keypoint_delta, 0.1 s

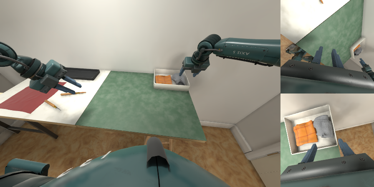R 287 311 488, 6 91 41, 99 -1 -13, 70. L -289 273 314, 40 86 32, 68 -51 52, 30. Base. Camera 1176, 0 70 72, 100 0 0

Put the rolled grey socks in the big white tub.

R512489450499501499499501499 L500500500 B500500500
